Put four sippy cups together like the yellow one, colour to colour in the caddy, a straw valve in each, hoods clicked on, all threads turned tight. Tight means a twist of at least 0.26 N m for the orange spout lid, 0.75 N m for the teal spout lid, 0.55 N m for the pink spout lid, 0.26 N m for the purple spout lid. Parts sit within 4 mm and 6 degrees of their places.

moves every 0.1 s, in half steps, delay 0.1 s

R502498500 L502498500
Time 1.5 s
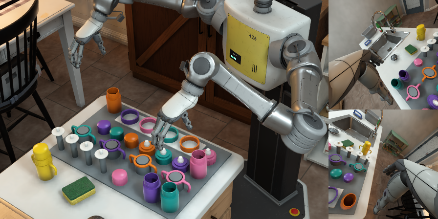C539 R424783672500600500420500440104t509490633i525612635m507613635r489613631e451763768 L498773553500600500580500560104t509510633i525388635m507387635r489387631e593765544

B497497506
B491490520
B484482538
B478475552
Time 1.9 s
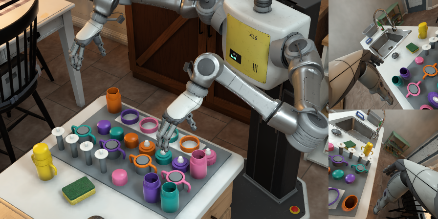C539 R424783669500600500422501438104t509490633i525612635m507613635r489613631e450763767 L501773552501600500578499562104t509510633i525388635m507387635r489387631e597764546

B475472557
R502498506 B476473555
B480478545
L498504496 B488486528
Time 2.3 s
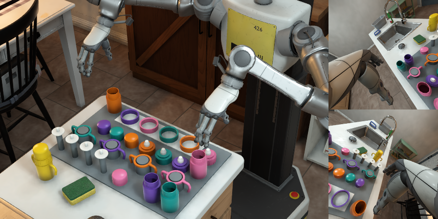C539 R434782658500600500434500425104t509490633i525612635m507613635r489613631e441763758 L530772556500600500566500575104t509510633i525388635m507387635r489387631e623764564

hold
hold
hold
hold
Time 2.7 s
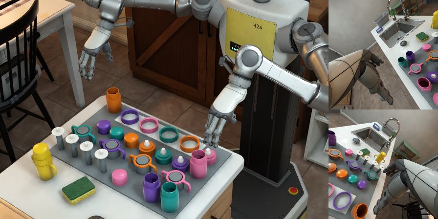C539 R434783655500600500437501423104t509490633i525612635m507613635r489613631e439763755 L534773556500600500564499577104t509510633i525388635m507387635r489387631e629765570

hold
hold
hold
hold
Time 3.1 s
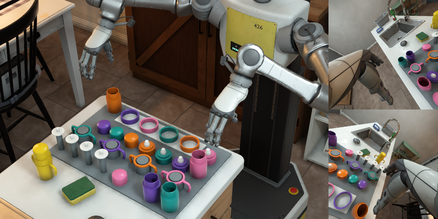C539 R435782655500600500436500423104t509490633i525612635m507613635r489613631e439763755 L534772557500600500564500577104t509510633i525388635m507387635r489387631e629765570

hold
hold
R504494502 L504496502
R502486502e500492494 L504486502e498490498
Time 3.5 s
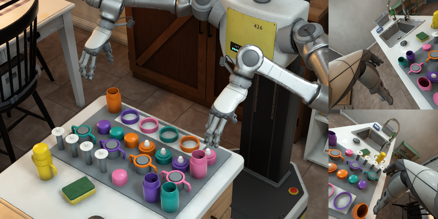C539 R435783655500600500436500423104t509490633i525612635m507613635r489613631e439763755 L534773557500600500564500577104t509510633i525388635m507387635r489387631e629765570

R502474502e500478496 L502472502e494476498
R502460502e500464496 L502460502e496464498
R502450502e499458492 L502450502e496456498
R504446502e499456492 L502446502e494454498
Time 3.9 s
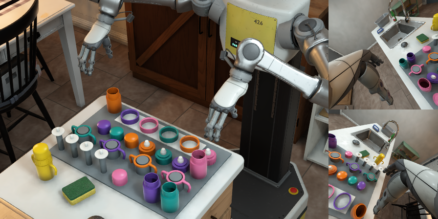C539 R434776655500600500436500423104t509490633i525612635m507613635r489613631e439758755 L534766557500600500564500577104t509510633i525388635m507387635r489387631e629760570

R504452502e499460492 L502452502e492460499
R502458502e500462494 L502460502e496464498
R502456500e500460494 L502458502e496462498
R502456500e500460494 L504458502e496458498
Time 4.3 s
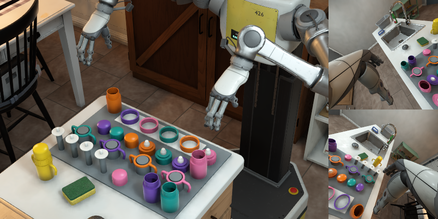C539 R435766655500600500436500423104t509490633i525612635m507613635r489613631e439749755 L534756557500600500564500577104t509510633i525388635m507387635r489387631e629750570

R504454502e500460494 L504456502e496456498
R504454502e500460494 L504456502e496456498
R502456502e500458494 L502456502e498460498
R502464502e500462496 L502462500e498464498
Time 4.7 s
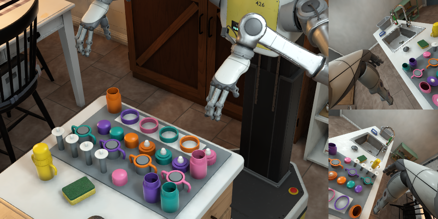C539 R435757655500600500436500423104t509490633i525612635m507613635r489613631e439739755 L534747557500600500564500577104t509510633i525388635m507387635r489387631e629740570

R502474502e500472498 L502474500e500472498
hold
hold
hold
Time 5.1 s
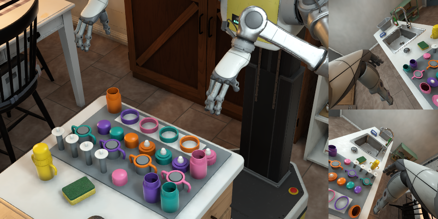C539 R435753655500600500437500423104t509490633i525612635m507613635r489613631e439733755 L534743557500600500564500577104t509510633i525388635m507387635r489387631e629734570

hold
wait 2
Rr500498500
Rr499474500
Ri501500500r499442481
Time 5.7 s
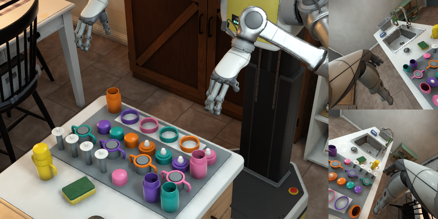C539 R435752655500600500437500423104t509490633i525612635m507613635r489613631e439733755 L534743557500600500564500577104t509510633i525388635m507387635r489387631e629734570

Rr500437454
Rr501462446
Rr502487464
hold
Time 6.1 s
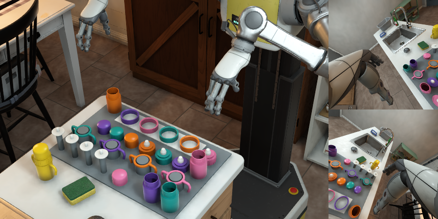C539 R435753655500600500436500423104t509490633i526612635m507613635r488544589e439733755 L534743557500600500564500577104t509510633i525388635m507387635r489387631e629734570

Rr501500493
R504500504500502500500t501504501i500498501m500498500
R511508515500512500500t501507501i500494501m500494500
R518520533500524500500t502510500i500491500m500491500
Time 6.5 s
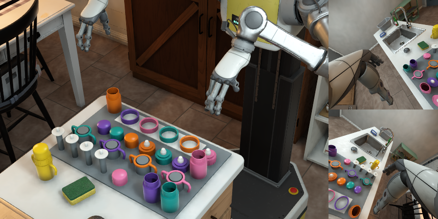C539 R435753655500600500436500423104t509491633i526612635m507612635r490543572e439733755 L534743557500600500564500577104t509510633i525388635m507387635r489387631e629734570

R527546552500538500500t502509500i500492499m500490500
R534570562500544500500t501503500m500495500
R527586548500534500500t500503500i500500499m500495500
R514592527500518500500i500498500
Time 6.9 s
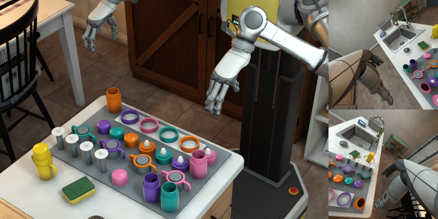C539 R440763665500600500419500442084t511502634i526601635m506602635r490544571e440733763 L534743557500600500564500577104t509510633i525388635m507387635r489387631e629734570

R505596510502508500500t500512501i500494501m500495500r500500499
R502596502t500501500i500498500m500499500r499500500
R502594500t500498500
R504592502r500500501
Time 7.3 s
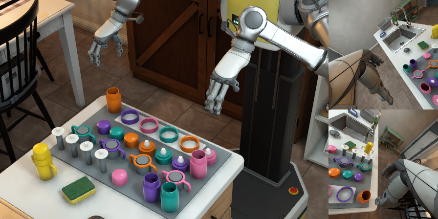C539 R441784668500600500414500449073t512508635i526597636m506598635r489544571e441740766 L534743556500600500564500577104t509510633i525388635m507387635r489387631e629734570

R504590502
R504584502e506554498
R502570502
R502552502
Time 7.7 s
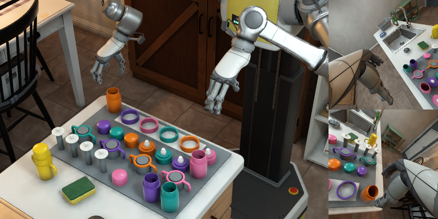C539 R441803668500600500414501449079t511503634i526599635m506598635r489544572e442750767 L534742557500600500564500577104t509510633i525388635m507387635r489387631e629734570

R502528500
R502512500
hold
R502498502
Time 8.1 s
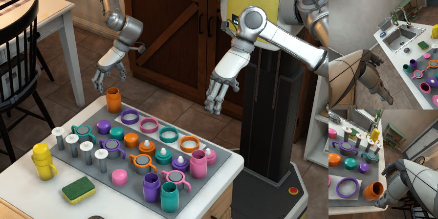C539 R441811668500600500414500449079t511503634i526599635m506598635r489544572e443754767 L534743557500600500564500577104t509510633i525388635m507387635r489387631e629734570

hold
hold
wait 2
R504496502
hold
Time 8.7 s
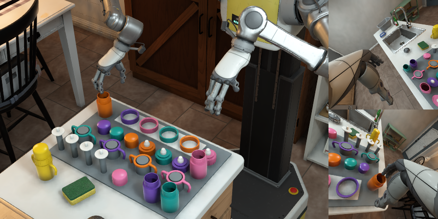C539 R441812668500600500414500449079t511503634i526599635m506598635r489544572e443754767 L534743557500600500564500577104t509510633i525388635m507387635r489387631e629734570

R504496502
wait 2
R500498500
R490498493500504500500
R477498483498508500500
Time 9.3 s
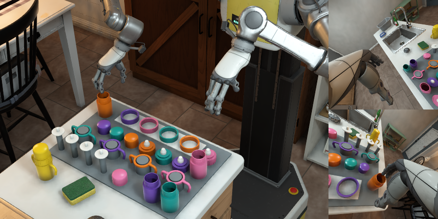C539 R441811668500600500414500449079t511503634i526599635m506598635r489544572e443754767 L534743557500600500564500577104t509510633i525388635m507387635r489387631e629734570

R466498476498510500500
R464498474500510502500
R477500483500508502500
R492500495
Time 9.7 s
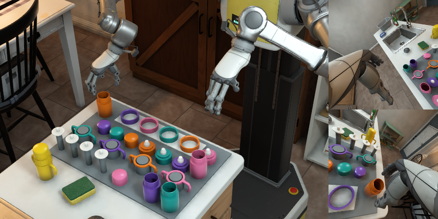C539 R434811664500600500411500455079t511503634i526599635m506598635r489544572e442756762 L534743557500600500564500577104t509510633i525388635m507387635r489387631e629734570

hold
L504496504
hold
hold
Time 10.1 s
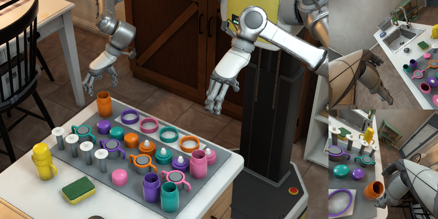C539 R433811663500600500410500456079t511503634i526599635m506598635r489544572e442757761 L534742557500600500564500577104t509510633i525388635m507387635r489387631e629734570

R502508500i500498500m500498500
R502518500t501504500i500494500m500495500
R502528502t501507500i500491500m500492500
R502532502500500500500t502510500i500489500m500490500
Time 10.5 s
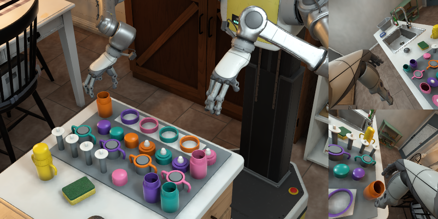C539 R433813663500600500410500456077t511504634i526596635m506596635r489544572e442758761 L534743557500600500564500577104t509510633i525388635m507387635r489387631e629734570

R502526502t502510500i500489500m500489500
R502516500t502510500i500489500m500489500
Rt502510500i500489500m500489500
Rt502510500i500490500m500489500
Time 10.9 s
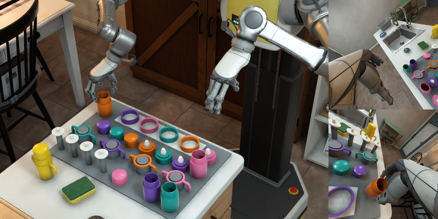C539 R433819663500600500410500456051t513516634i526582635m506583635r489544572e443760761 L534742557500600500564500577104t509510633i525388635m507387635r489387631e629734570

Rt502510500i500495500m500495500
Rt500504499i499499499m500499499r500500499
R502490502t501512497i499496498m500495497r500500497
R506476500t501519495i499491497m500491496
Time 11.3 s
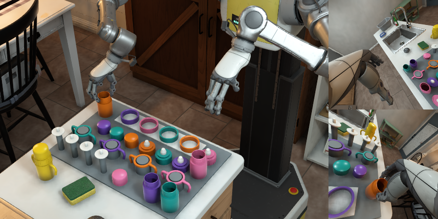C539 R433819663500600500410500456042t514520635i526577636m506578636r489544572e443760761 L534742557500600500564500577104t509510633i525388635m507387635r489387631e629734570

R519452491t501520496i499490498m500490497r500500497
R537436480t501521495i499489498m500489497r500500497
R566438460t501521495r500500497
R591452442t501521495r500500497e494520406
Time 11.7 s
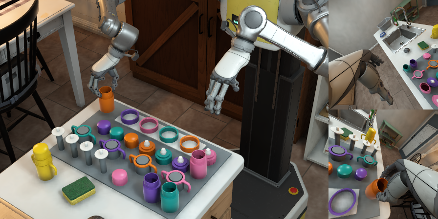C539 R437811660500600500410500456040t514521634i526577635m507577635r489544568e441757758 L534742557500600500564500577104t509510633i525388635m507387635r489387631e629734570

R608472433t501521496r500500497e501534386
R612488431t501521496r500501497e504518375
R612494431t501521496r500501497e504482370
R610496433t501521495r500501497e509450363
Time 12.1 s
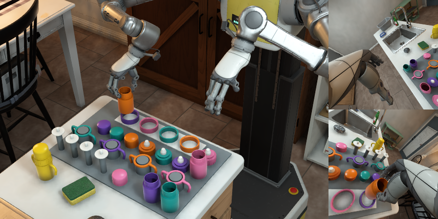C539 R458805647500600500410500456040t514521634i526577635m507577635r489544564e441761736 L534743556500600500564500577104t509510633i525388635m507387635r489387631e629734570

R610498433t501521495r500501498e517440363
R610498435t501521495e531436362
R608496435t501521495r500502499e547430361
R608496433t501521495e558424366
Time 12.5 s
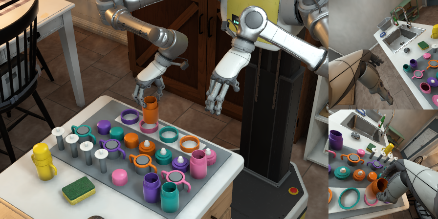C539 R481805632499600500410499456040t514521634i526577635m507577635r489545561e445749706 L534743556500600500564500577104t509510633i525388635m507387635r489387631e629734570

R604496435t501521495e568432377
R599500442t501521495e573452393
R583516453t501521495e567480416
R562532464t501521495e554510442 Le496502500
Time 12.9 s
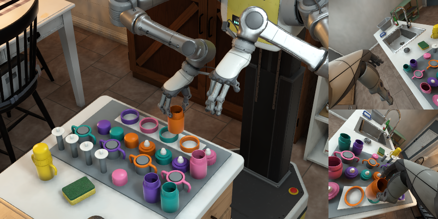C539 R504805617499600500410499457040t514521634i526577635m507577635r489547560e460735679 L535743556500600500564500577104t509510633i525388635m507387635r489387631e629734570

R535532480t501521495
R518524493t501521495
R506512502t501521495
Rt501521495
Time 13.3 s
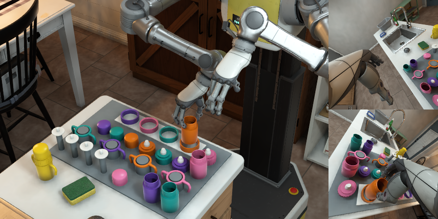C539 R513811611499600500410500456040t514521634i526577635m507577635r489547560e468738670 L535743556500600500564500577104t509510633i525388635m507387635r489387631e629734570

Rt501521495
R500498502t501521495
Rt501521495
R498500502t501521495
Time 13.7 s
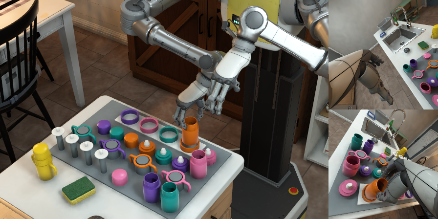C539 R514812611500600500410500456040t514521634i526577635m507577635r489547560e468738670 L535743556500600500564500577104t509510633i525388635m507387635r489387631e629734570

R496504502t501521495
R496506502t501521495
R498508504t501521495
R500510504t501521495
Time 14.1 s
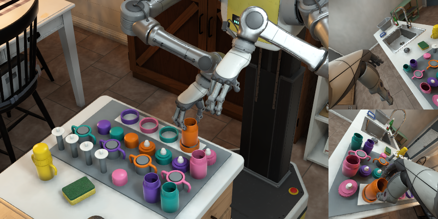C539 R513813611500600500410500456040t514521634i526577635m507577635r489547560e468739670 L535743556500600500564500577104t509510633i525388635m507387635r489387631e629734570

R500510504t501521495
R500508504t501521495
R500510504t501521495
R500510504t501521495
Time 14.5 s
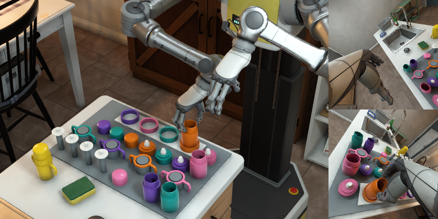C539 R513815611500600500410500456040t514521634i526577635m507577635r489547560e468740670 L535743556500600500564500577104t509510633i525388635m507387635r489387631e629734570

R500510504t501521495
R500510502t501521495
R500508502t501521495
Rt501521495
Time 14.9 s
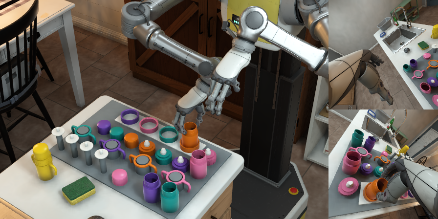C539 R513818611500600500410500456040t514521634i526577635m507577635r489547560e469742670 L535743556500600500564500577104t509510633i525388635m507387635r489387631e629734570

R500500504t501521495
Rt501521495
Rt501521495
Rt501516497i499492499m500492498 L502500504
Rt500505499i500497499m500497499 L510506505
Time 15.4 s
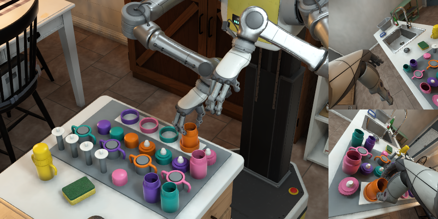C539 R513818611500600500410500456040t514522634i526577635m507577635r489547560e469742670 L535743556500600500564500577104t509510633i525388635m507387635r489387631e629734570

R500498502t500499500i500500499m500501500 L524516506
Ri500501500 L557542510
R500496502m500501500 L589564514
R502484504t500499500i500501500m500501500 L609580515
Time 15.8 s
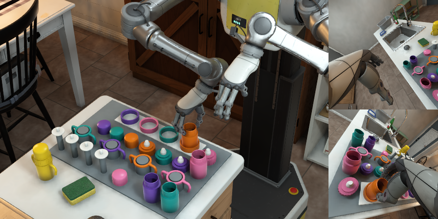C539 R513818611500600500410500456043t513520634i526578635m507579635r489547560e469742670 L543750557500600500564500577104t509510633i525388635m507387635r489387631e637737571

R502470502t500498500i500503500m500503500 L611588517
R502466496t499494500i500507500m500507500r500498503 L595590516
R501472482t499492500i499510500m500510500r500497507 L573590513
R505482448t498490500i499512500m500511500r500497507 L545592509
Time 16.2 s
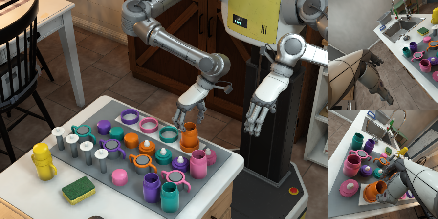C539 R514813610500600500410500456052t513516634i526583635m507584635r489546562e469739670 L565769560500600500564500577104t509510633i525388635m507387635r489387631e665743579

R513494415t498490500i499512500m500511500r500499506 L522592505500498500500
R520500397t499492500i500509500m500509500r500500504 L508590503
R521498394r500500503 L502582502
R519498413i500502500 L502566504
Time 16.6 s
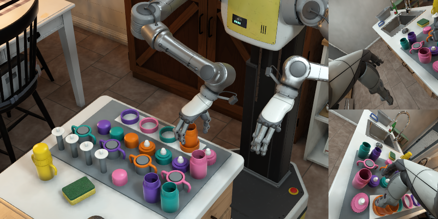C539 R516812591500600501410500456077t511505634i526597635m507597635r489544570e478738662 L570789561500600500563500578104t509510633i525388635m507387635r489387631e675751585

R514498437r500500501 L500546506
R508498463 L498526506
R503498484 L498512506
R500498496
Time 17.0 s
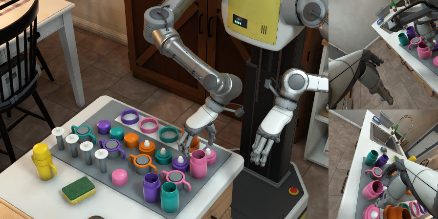C539 R519812578500600501410500456079t511503634i526598635m507599635r489544571e488739655 L570798561500600500563500578104t509510633i525388635m507387635r489387631e675758587

hold
R500498502 L500498502
hold
hold
hold
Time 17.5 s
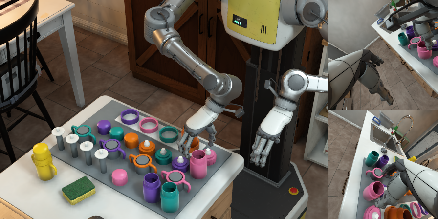C539 R519812578500600500410500456079t511503634i525598635m507599635r489544571e489739655 L570798561500600500563500578104t509510633i525388635m507387635r489387631e675759587

R498498504 L498496506
R498498506
R498498506 L500496506
hold
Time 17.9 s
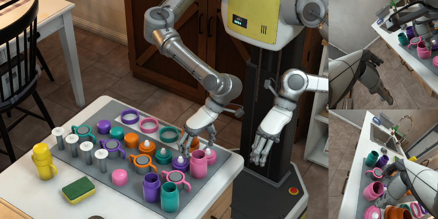C539 R519812578500600500410500456079t511503634i525598635m507599635r489544571e489739655 L570798561500600500563500578104t509510633i525388635m507387635r489387631e675759587

hold
hold
R500508504t500503500i500496500m500497500e502514500
R500518504500500498500t501506500i500492500m500493500e504524500 Le496496496
R500526502t501509500i500490500m500490500
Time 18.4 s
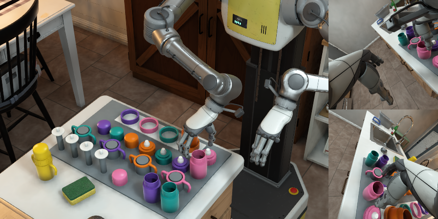C539 R519813578500600500410500456078t511504634i525597635m507598635r489544571e489740655 L570798561500600500563500578104t509510633i525388635m507387635r489387631e675759587

R500530502t502510500i500489500m500489500
R500526504t502511500i500489500m500489500
R500514504t502510500i500489500m500489500
R500506504t502510500i500489500m500489500
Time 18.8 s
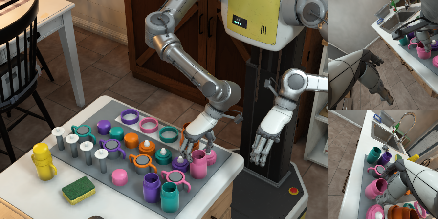C539 R519819578501600500410501456053t513515634i525584635m507585635r489544571e489744655 L570798561500600500563500578104t509510633i525388635m507387635r489387631e675758587

Rt501509500i500495500m500495500
Rt500499500i500499500m500499500
R500498504t500507498i499497499m500497498r500500499
R500490504t501515497i499492498m500492497r500500497
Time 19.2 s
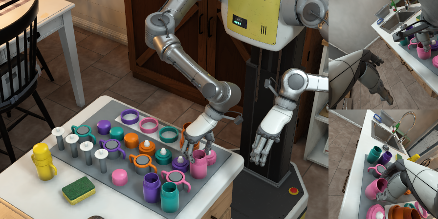C539 R519820578501600500410500456042t514520634i526578636m507578636r489544571e489745655 L570798561500600500563500578104t509510633i525388635m507387635r489387631e675758587

R500474504t502521496i499490498m500490497
R500444504t501520496i499490498r500500497
R496416506t502522495i499488497m499489497r500500497
R483402523t501521495r500500497
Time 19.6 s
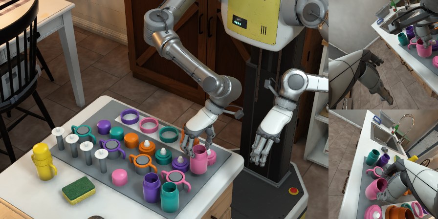C539 R519812578501600500410500456039t514522634i526577635m507577635r489544567e489741656 L570798561500600500563500578104t509510633i525388635m507387635r489387631e675758587

R469404546t501521495r500500497
R447420576t502522495i498489498r500501497e425458551
R430440601t502522495r500501497
R421464613t501522495r500501497
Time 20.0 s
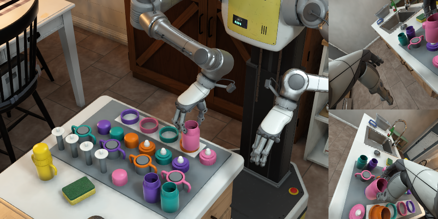C539 R511793590500600499410500456039t514522634i526577635m506576635r489545563e477729662 L570798561499600500563500578104t509510633i525388635m507387635r489387631e675758587

R419486615t501521495
R421510615t501521495r500501498
R421532615t501522495r500502499
R421560613t501521495 L500498502
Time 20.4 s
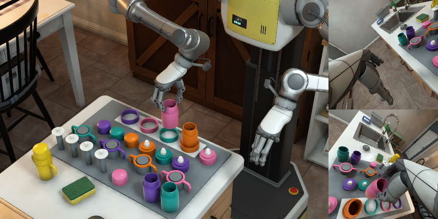C539 R494792614500600499410500456039t514522634i525577635m506576635r489546560e458725682 L570798561499600500563500578104t509510633i525388635m507387635r489387631e676758587

R425578609t501521495i499488497e440542604
R436578594t501521495
R451564573t501521495
R471540546t501522495
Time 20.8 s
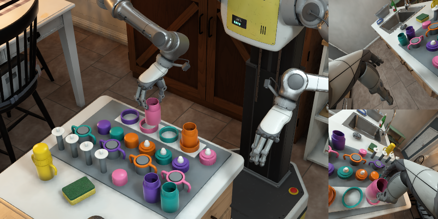C539 R479807635501600500410501456039t514522634i526576635m506576635r489547560e445732704 L570798561500600500563500578104t509510633i525388635m507387635r489387631e676758587

R488520525t501522495m500490497
R497506510t501522495
Rt501522495
Rt501522495
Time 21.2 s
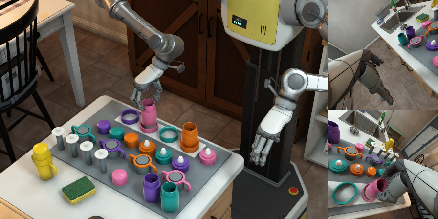C539 R476812639501600500410500456039t514522634i526576635m507576635r489547560e442734711 L570798561500600500563500578104t509510633i525388635m507387635r489387631e676758587

Rt501522495
R500498502t501522495
R500502500t501522495
R498504498500500502500t501522495
R498508500t501522495
